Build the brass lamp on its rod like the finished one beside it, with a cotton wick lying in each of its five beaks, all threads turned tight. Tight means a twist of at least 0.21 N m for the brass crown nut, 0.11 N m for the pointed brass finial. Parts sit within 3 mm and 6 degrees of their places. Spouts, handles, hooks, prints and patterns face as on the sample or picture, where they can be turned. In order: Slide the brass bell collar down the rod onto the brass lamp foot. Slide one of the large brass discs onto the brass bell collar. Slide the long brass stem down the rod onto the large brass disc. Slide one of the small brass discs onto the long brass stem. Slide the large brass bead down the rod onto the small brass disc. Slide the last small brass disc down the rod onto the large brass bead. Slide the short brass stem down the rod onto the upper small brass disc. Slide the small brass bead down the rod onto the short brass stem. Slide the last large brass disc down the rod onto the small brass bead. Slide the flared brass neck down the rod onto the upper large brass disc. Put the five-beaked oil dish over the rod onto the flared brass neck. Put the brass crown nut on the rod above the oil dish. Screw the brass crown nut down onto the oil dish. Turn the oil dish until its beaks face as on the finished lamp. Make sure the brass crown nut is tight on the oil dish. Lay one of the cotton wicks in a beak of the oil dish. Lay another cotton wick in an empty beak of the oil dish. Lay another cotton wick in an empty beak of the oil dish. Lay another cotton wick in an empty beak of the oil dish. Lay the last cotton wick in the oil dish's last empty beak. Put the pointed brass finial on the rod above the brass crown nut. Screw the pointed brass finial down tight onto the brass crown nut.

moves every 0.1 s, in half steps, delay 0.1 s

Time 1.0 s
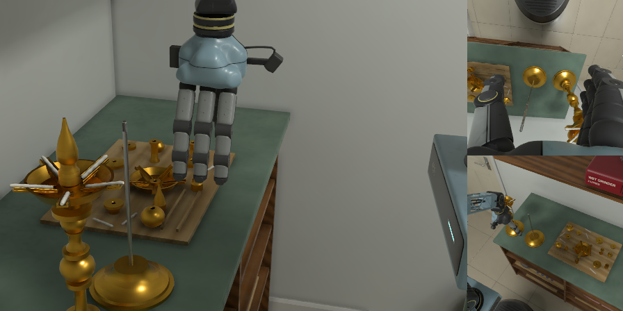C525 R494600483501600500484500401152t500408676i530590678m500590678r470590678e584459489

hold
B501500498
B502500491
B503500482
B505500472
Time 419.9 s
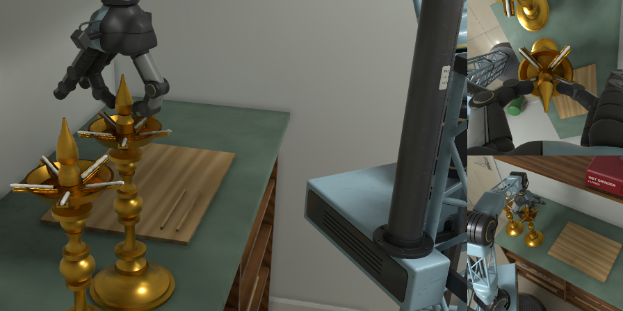C525 R457595503500600500410500544039t500468658i530621660m500530660r470625657e564482516

R500500500501416501500
R500500500501416501500
R501500501500416500500
R501500501500416500500i500503497
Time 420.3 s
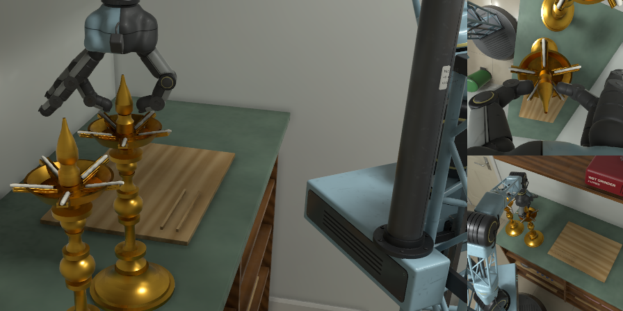C525 R457595503500600500402500482039t500468658i530621661m500530660r470625657e564483518

R500500500500416500500
R500500500500414500500
R500500500501414499500i500503497
R501500501501414499500
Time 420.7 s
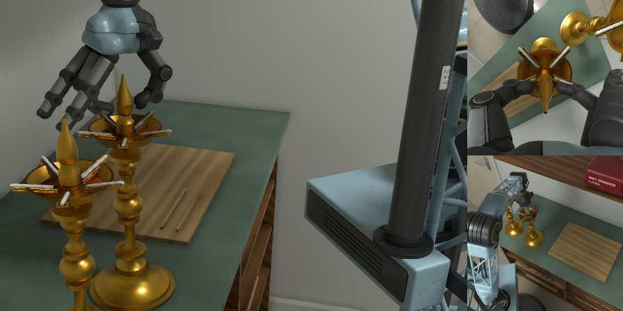C525 R457595503500600500431500427039t500468658i530619662m500530660r470625657e563483521

R501498501501412501500i500503497
R500498500500412500500i500503497
R500500500500412500500i500503497
R500502500500412500500i500503497
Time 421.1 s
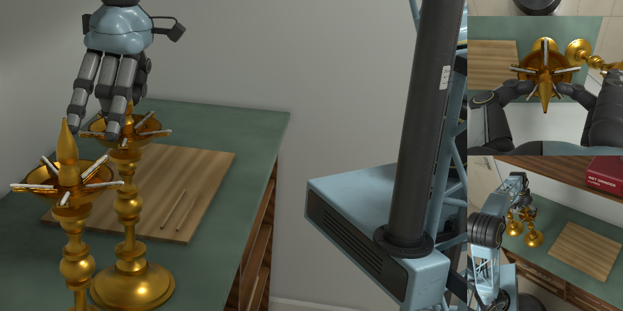C525 R457595503500600500490500401039t500468658i530617664m500530660r470625657e563484524

R500500500500412500500
R501498499500412500500i500505496
R500500500500414500500
R500500500500418500500
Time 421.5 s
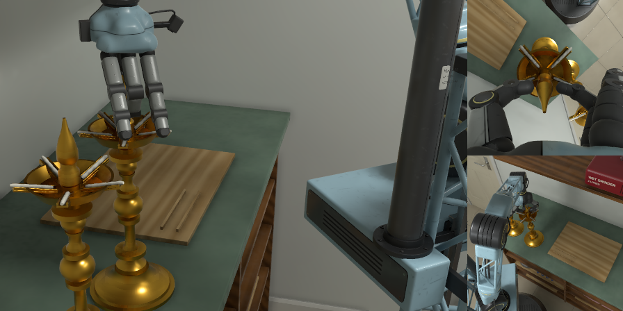C525 R457595503500600500552500415039t500468658i530618663m500530660r470625657e562485529

R500500500500426500500i500505496
R500500500501444501500i500505496
R500500500500462500500
R501498501500480500500
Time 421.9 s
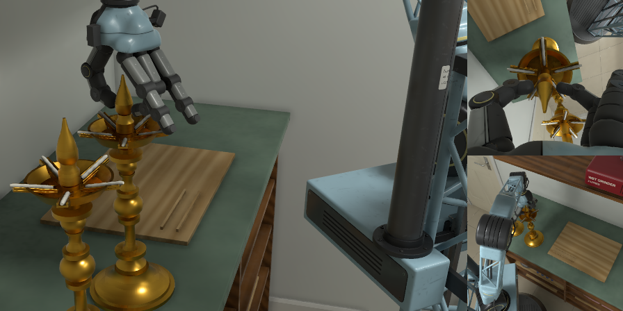C525 R457595503500600500584500445039t500468658i530623658m500530660r470625657e562486532

R501500501
hold
hold
R500500500500500500500t500501500m500499500
